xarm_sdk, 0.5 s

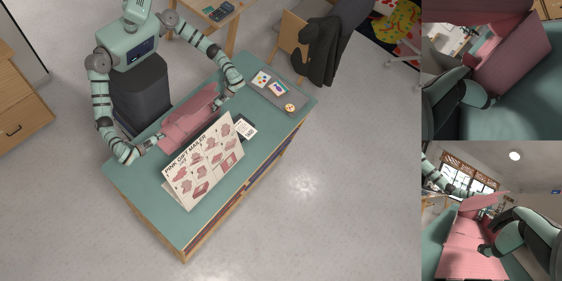R 555 -247 902, -18 68 -71, 39 71 58, 35, tips 12 16 104, 18 63 105, 4 63 105. L 610 118 835, -4 -15 -99, -1 99 -15, 4, tips 13 -36 103, 18 -52 104, 3 -53 104. Base. Camera 1184 -609 2239, -29 36 -89, 71 70 5
right.set_servo_cartesian([555.0, -247.1, 902.0, 140.7, -23.3, 169.4])
right.set_gripper_position(368)
right.move_thumb(12.2, 15.8, 104.3)
right.move_index(17.6, 63.2, 105.0)
right.move_middle(3.7, 63.4, 105.1)
left.set_servo_cartesian([610.3, 118.0, 834.9, -171.5, -2.3, 180.0])
left.set_gripper_position(40)
left.move_thumb(13.1, -36.1, 102.8)
left.move_index(17.9, -52.0, 104.4)
left.move_middle(3.3, -53.0, 103.6)
base.move(0.0, 0.0, 0.0)

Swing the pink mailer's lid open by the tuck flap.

right.set_servo_cartesian([566.9, -255.0, 904.6, 139.1, -11.6, 179.3])
right.set_gripper_position(373)
right.move_thumb(12.4, 15.7, 104.4)
right.move_index(17.7, 62.7, 105.0)
right.move_middle(3.7, 63.6, 105.2)
left.set_servo_cartesian([610.2, 117.9, 832.1, -171.4, -2.6, 179.9])
left.set_gripper_position(3)
left.move_thumb(16.8, -60.3, 89.3)
left.move_index(17.1, -36.8, 97.9)
left.move_middle(3.5, -49.3, 101.5)
